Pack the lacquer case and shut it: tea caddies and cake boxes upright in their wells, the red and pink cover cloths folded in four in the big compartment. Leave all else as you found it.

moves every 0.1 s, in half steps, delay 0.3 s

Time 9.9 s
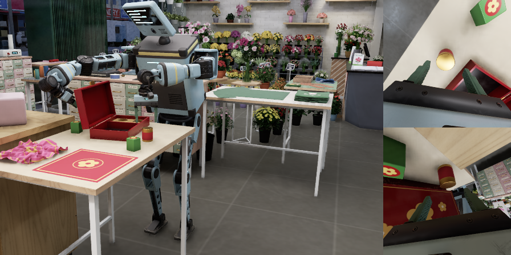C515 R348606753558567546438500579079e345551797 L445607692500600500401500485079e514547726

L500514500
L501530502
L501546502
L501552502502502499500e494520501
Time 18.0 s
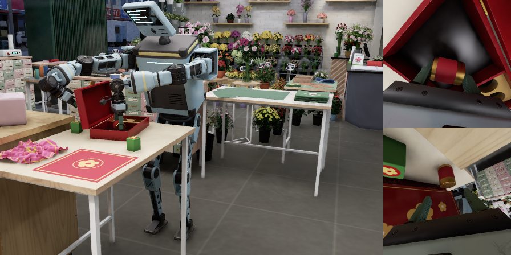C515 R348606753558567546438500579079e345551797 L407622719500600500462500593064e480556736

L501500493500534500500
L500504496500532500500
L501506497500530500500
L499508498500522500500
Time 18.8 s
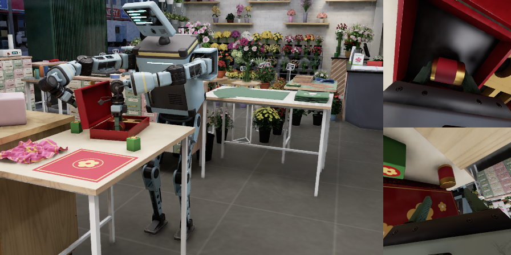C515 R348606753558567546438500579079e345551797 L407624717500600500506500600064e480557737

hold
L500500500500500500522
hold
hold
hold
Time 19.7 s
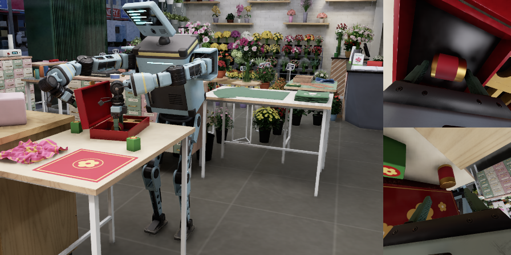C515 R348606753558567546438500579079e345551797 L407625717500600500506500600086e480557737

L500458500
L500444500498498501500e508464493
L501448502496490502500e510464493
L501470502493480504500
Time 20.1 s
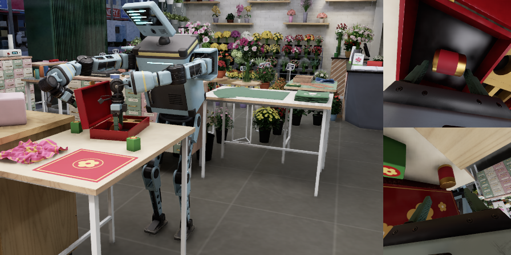C515 R348606753558567546438500579079e345551797 L407619717500600500506500600086e480555736

L499492503488474504500
L498498501486470503500
L499500503485468506500
L500500504485468506500
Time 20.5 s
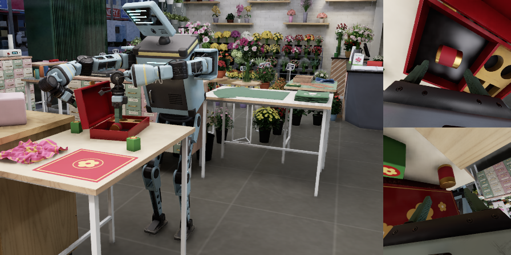C515 R348606753558567546438500579079e345551797 L407612717498600494493506600086e483549735

L502500504485468506500
L501498502485468506500
L499498503486468508500e498486501
L499498507487468509500
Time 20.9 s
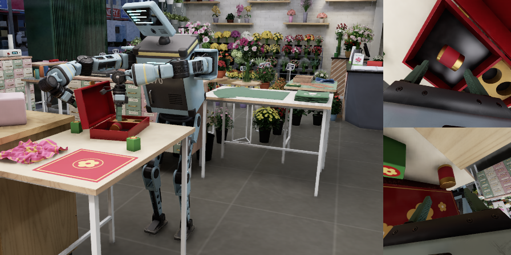C515 R348606753558567546438500579079e345551797 L407612718497598482468516593086e484548734

L500500509486468512500
L500500509487470514500
L501498511488470516500
L501498511486470517500
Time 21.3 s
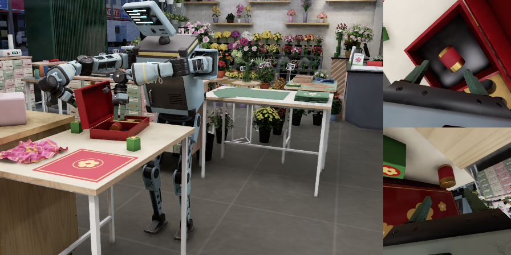C515 R348606753558567546438500579079e345551797 L407612719496596471445522581086e485546734

L499498512486470517500
L499498512488470516500
L501500511488470516500e495494503
L501500511485470515500
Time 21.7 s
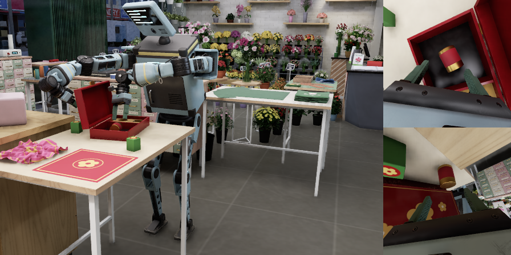C515 R348606753558567546438500579079e345551797 L407611722492591459423521561086e486546733

L500498509485470515493
L501498511488470516500
L502498512488472516500
L502498512486470517500
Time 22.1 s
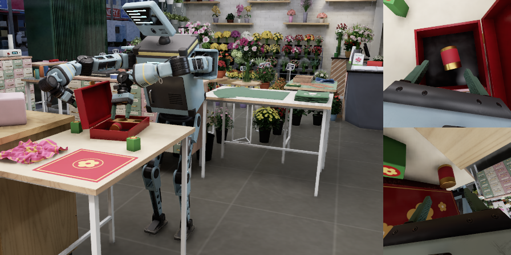C515 R348606753558567546438500579079e345551797 L407611724492585449411517542086e484545734

L502496517486470517500
L501496527486472517500
L501498531488478516500
L502498529492486511500e484500509
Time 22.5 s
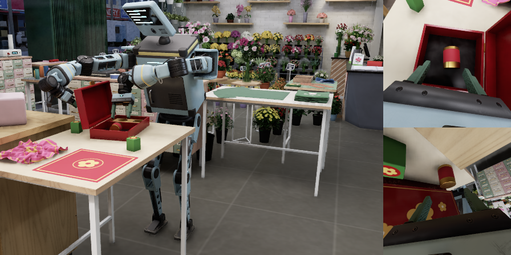C515 R348606753558567546438500579079e345551797 L408610727494579439402508519079e481547736

L503498519497492506500
hold
hold
L500500500500500500500
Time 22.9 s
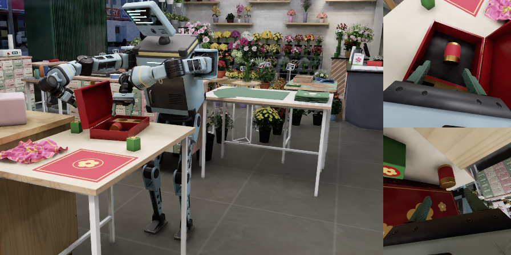C515 R348606753558567546438500579079e345551797 L408610733495575434400500507079e477548738

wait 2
L487502500
L474504498499498498500
L474514489
L481526478
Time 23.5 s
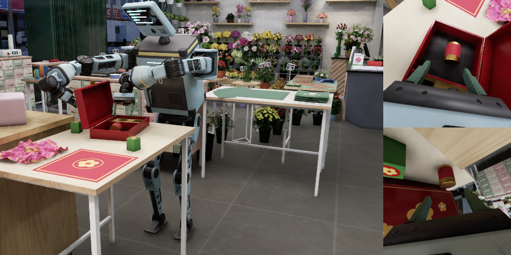C515 R348606753558567546438500579079e345551797 L408610733495575434400499507079e476548738

L490536469
L497538465
L499538464
L500538466e503516501
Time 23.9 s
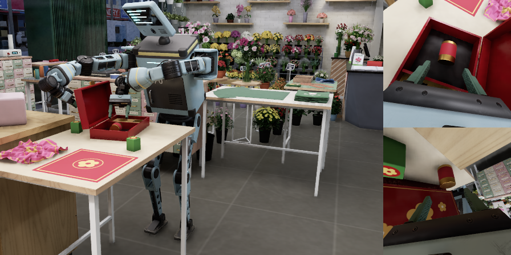C515 R348606753558567546438500579079e345551797 L403614730496574433400500506079e473552740

L498532471
L498524479
L501516488
hold
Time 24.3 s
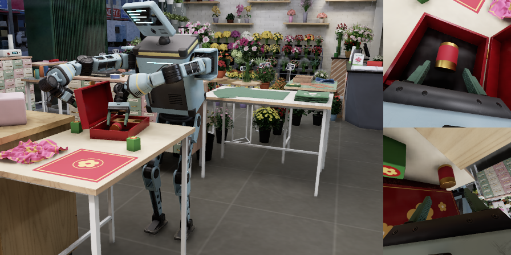C515 R348606753558567546438500579079e345551797 L402622722497574433400500506079e474556740

hold
L498498501500500500470
hold
L500500500
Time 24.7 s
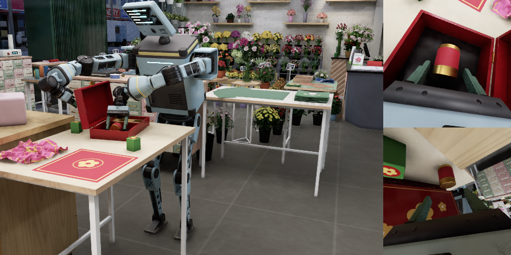C515 R348606753558567546438500579079e345551797 L402625720496574433400500506079e474557740

hold
L500498500500500500495
L500484500
L501466502
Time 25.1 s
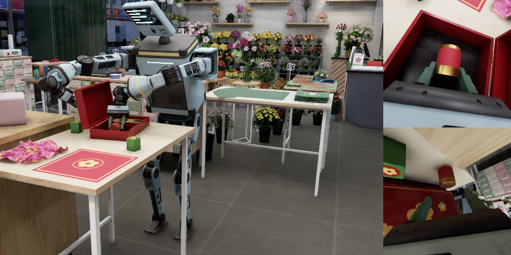C515 R348606753558567546438500579079e345551797 L402625720496574433400500506052e474557740

L500458509508500502500
L499460519519498501500
L500468525528498501500e512478489
L499474532533498503500
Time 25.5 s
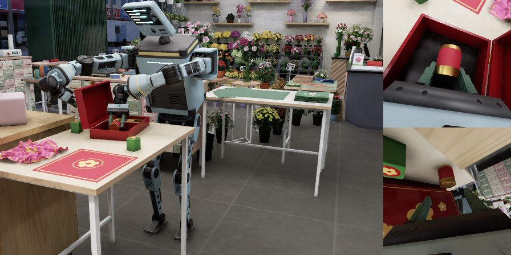C515 R348606753558567546438500579079e345551797 L402620720496575434400500506052e476554739

L499476537534498504500
L499474537536498503500
L500474538536498503500
L499474539536496503500
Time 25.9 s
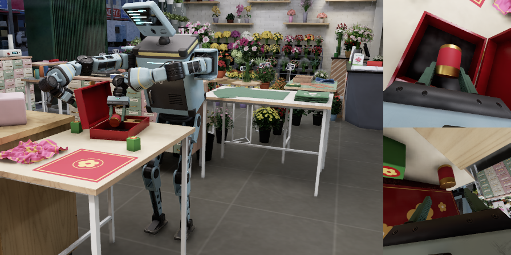C515 R348606753558567546438500579079e345551797 L402613726495587452400497504052e479551737

L499472544538496502500
L502470549538498502500
L502468554536498503500e509500495
L503468555535496502500e504500498
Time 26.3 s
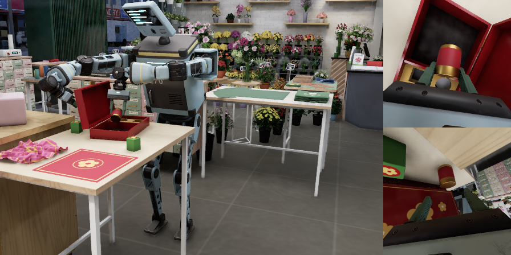C515 R348606753558567546438500579079e345551797 L402607735494597478400494501052e482552735

L501476552537498501500e503512501
L501490547537498501500e503522501
L500502543536496499500
L499508539536498499500
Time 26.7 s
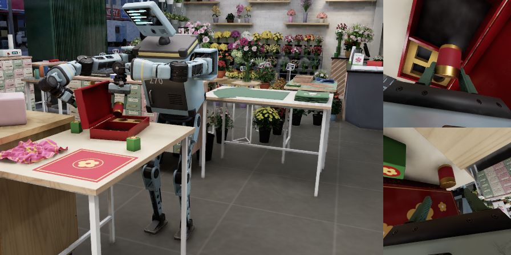C515 R348606753558567546438500579079e345551797 L403600748492599509400492497052e483553735

L498508538536498499500
L499510537536498499500
L498510535536498499500
L497508536538498500500
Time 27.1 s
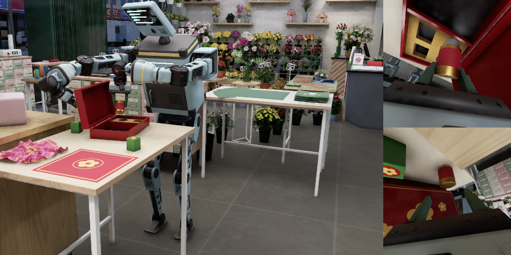C515 R348606753558567546438500579079e345551797 L402601756492594532400494494052e483560736

L498508535536498499500
L498508535536498499500
L498512530531498499500
L499518523522498499500
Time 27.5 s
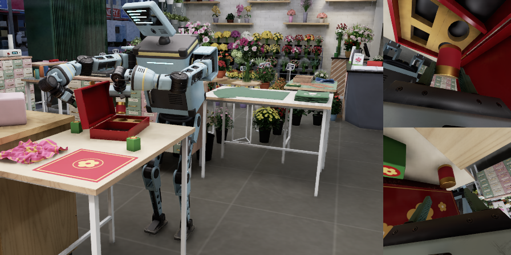C515 R348606753558567546438500579079e345551797 L402603764492581557400497491052e482569738

L500526513513498500500
L500530504
L500520500
hold
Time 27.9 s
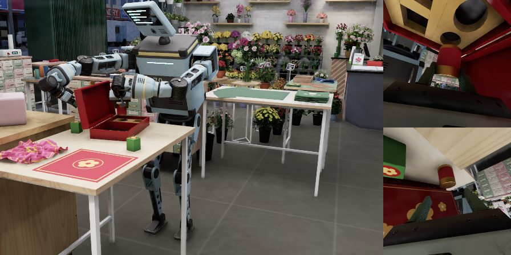C515 R348606753558567546438500579079e345551797 L402607770492567573401500489052e482577741

L500500500
L500500500
hold
L504502498
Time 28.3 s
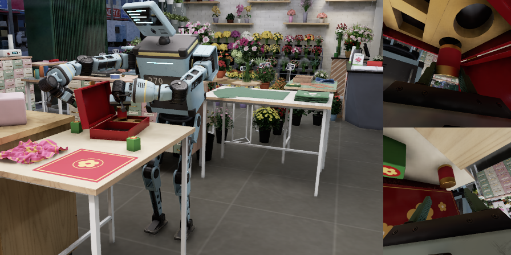C515 R348606753558567546438500579079e345551797 L402610770492567574401500489052e482578741

L507506496
L506508499
L503510501
L500510500
L500510500
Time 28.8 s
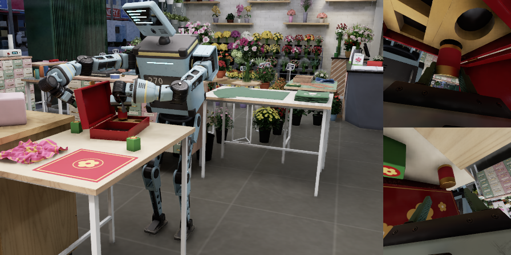C515 R348606753558567546438500579079e345551797 L403611770492567573401500489052e483579741

L500512500
L500512500
L500512500e500498500
L500510500
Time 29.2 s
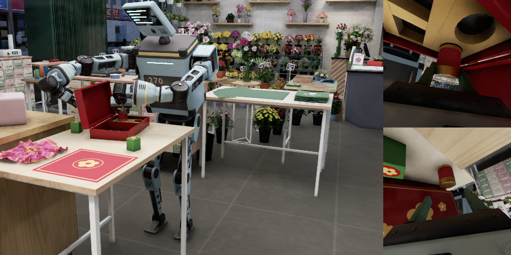C515 R348606753558567546438500579079e345551797 L403613770492567574401500489052e483580742

L500510500
L500512500
L500510500
L500510500
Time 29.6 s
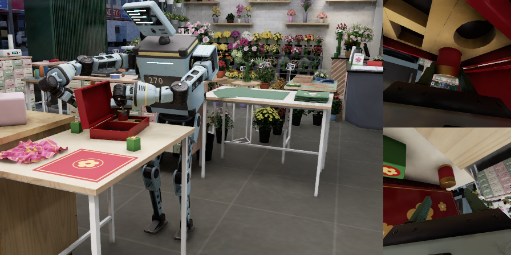C515 R348606753558567546438500579079e345551797 L403616770492567573401500489052e483580742

L500510500
L500512500
L500500500
hold
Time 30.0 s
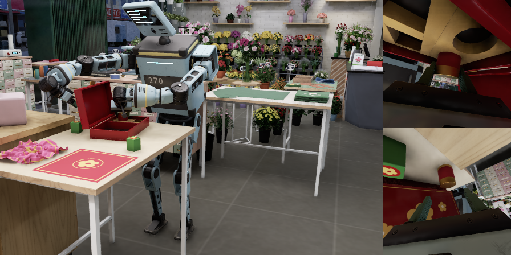C515 R348606753558567546438500579079e345551797 L403618770492567574401500489052e483581742

hold
hold
hold
hold
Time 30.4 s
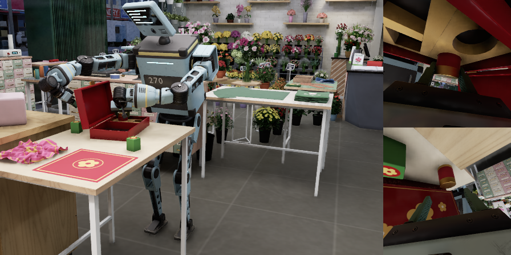C515 R348606753558567546438500579079e345551797 L403618770492567573401500489052e483581742

R505508504497498504500 L500500500500500500512
R513520511493498508500 L500496500
R520530521489496513500 L500484500
R526538527486496517500 L500468500
R528542526489498513500 L502452495498502501500
R527540524494498506500 L506442485496502502500
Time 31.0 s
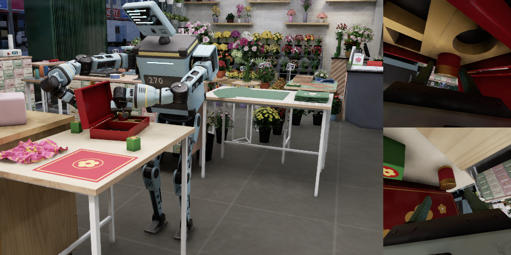C515 R350609755555571545437500578079e339548803 L403618770492567574401500489064e483581742

R524536519 L511460465489504506500
R517528514 L516486446481506510500
R508514507 L523500433474506514500
R503504501500500500470 L525504425472508515500
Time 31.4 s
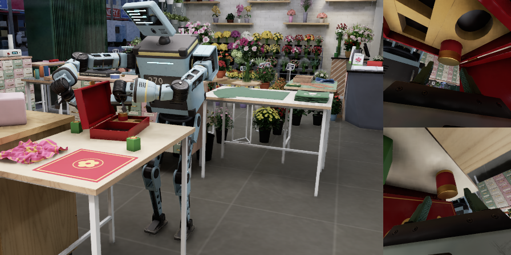C515 R356618761548578541435500576079e334548810 L404607768491569572401498490064e485575739

L527504420470508516500
R500496500e500490500 L524504419470508516507e540476478
R500482500 L525504420470508516500e539476479
R500464504 L525504420471508513500
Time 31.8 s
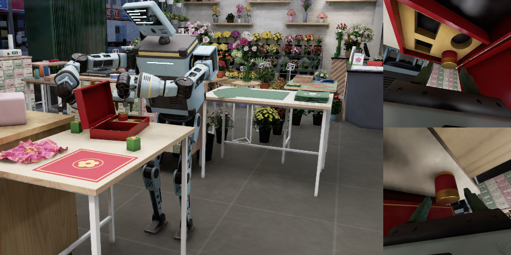C515 R358621762548578541435500576071e334549810 L409607752487581557401486497064e492571734

R498444526498498501500 L527504420470508512500
R495428550498496501495 L527504420467510511500
R496422568498494501500 L525502420466510509500
R496426577498492501500e469462578 L525502420468510508500
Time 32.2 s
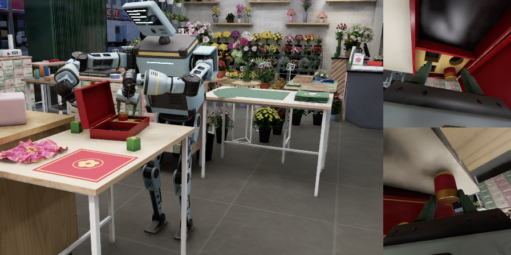C515 R358615763548578541435500576052e332544814 L414608734480590539403475507071e501567730

R496428582498492501500e474464582 L525502420468510508500
R496428582500492500500 L526502418468510508500
R495428584500492500500 L526500418467510506500
R496428582501492502500 L527500420467510506500e531486495
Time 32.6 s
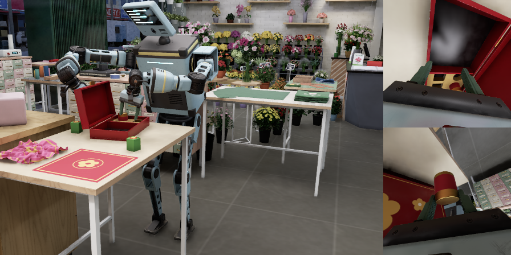C515 R357599778545579541432501573052e325535832 L420608716475595517406472521071e508564728

R502426579499490503500 L527500420468512504500
R513426570498488501500 L526498418467510502500
R536436546498482501500 L527500420467510502500
R564446518498474501500 L527500420466510500500
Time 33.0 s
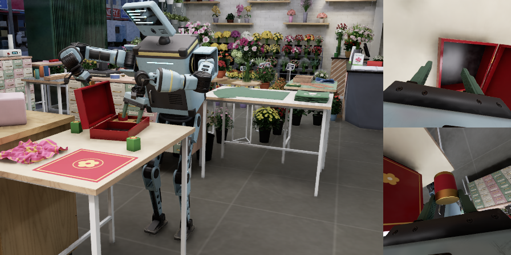C515 R357583796542580543427501569052e322533850 L426608698471596496410474536071e514562727

R583454494499468503500e513456445 L529500419466510500500
R592462480499468503500e523446421 L529500419468508499500
R595466474498468501500e531444415 L526498422468508499500
R595466474496468502500e542444409 L523494429468508499500
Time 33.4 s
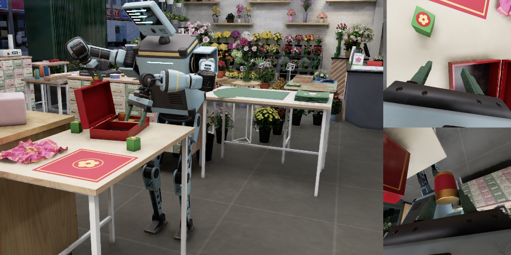C515 R367570804533582547417501556052e324527848 L431608680469591474414485548071e519561726

R590474469496468502500e548452408 L519498447477506499500
R581486461498466501500e555464404 L511498467487504500500
R556514447502466499500e557486403 L506502485494502501500
R531540435504466500500
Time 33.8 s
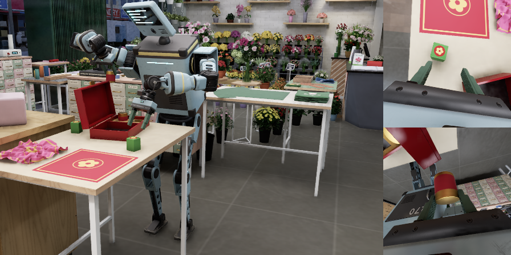C515 R388562798518584552406500533052e332515828 L437607664468583455417498556071e522561726

R514562429504464500500
R503572426504464500500
R499574423505466502500e550540425
R498574421505466502500e565520431
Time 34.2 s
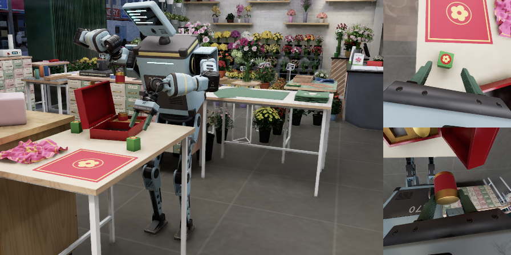C515 R399567786503583556400499507052e344516807 L438607661466581452418500557071e523562726

R498576421505464502500e574510435
R497576422504464500500e575522441 L500502500
R496572425504468500500e565538449
R496570434503472501500e558550455
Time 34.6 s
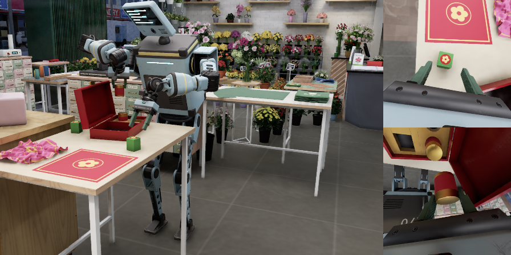C515 R399586767486579559403499477052e358522791 L438607661467581452418500557071e523562726

R496568459501480502500e538546470
R497558481e520536482
R496546493500498500500
R496536497
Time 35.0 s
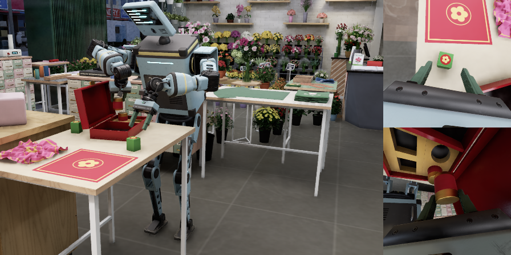C515 R399600754474578557409501458052e371532781 L438607661466581452418500557071e523562727

R499520498
R500508500
hold
hold
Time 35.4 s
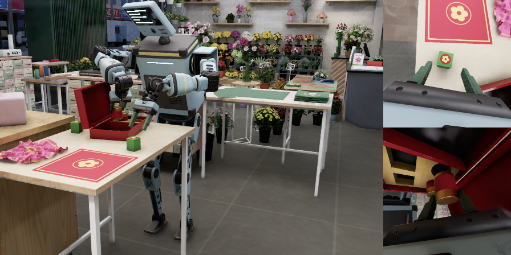C515 R398609753473577557410500456052e372537779 L438607661466581452418500557071e523562726

hold
R504502498
R506504499
R507506501
R507506501
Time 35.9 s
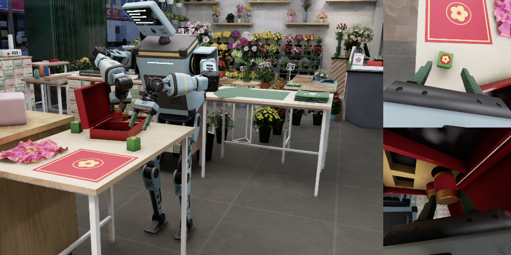C515 R398610753473578557410500456052e372537779 L438607661466581452418500557071e523562726

R504508500
R500510500
R500512500
R500512500
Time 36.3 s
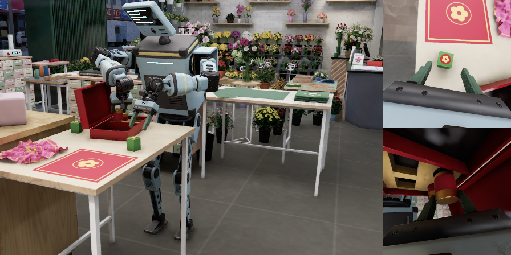C515 R400611753473578557410500456052e373538779 L438607661466581452418500557071e523562726

R500510500
R500510500
R500512500
R500512500
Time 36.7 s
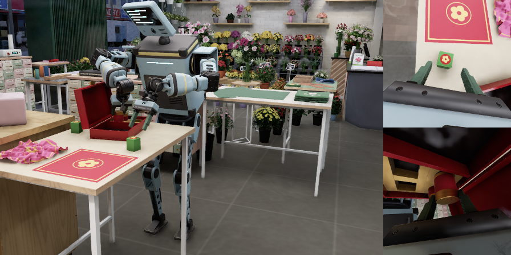C515 R400614753473577557410500456052e373540778 L438607661466581452418500557071e523562726

R500510500
R500510500
R500512500
R500512500
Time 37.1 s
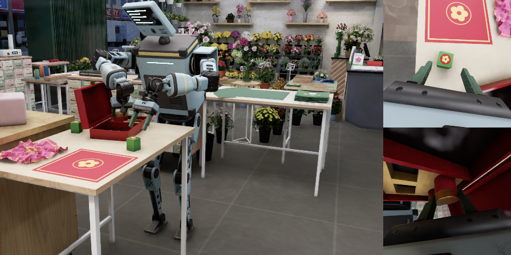C515 R399616753472577557410500456052e374542778 L438607661466581452418500557071e523562726

R502510499
R502508499
R500506500
R500500500
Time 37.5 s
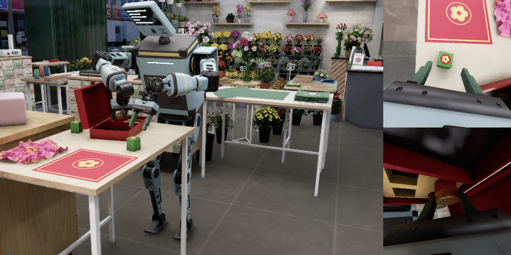C515 R399619753473577557410500456052e374543778 L438607661466581452418500557071e523562726

hold
hold
hold
hold
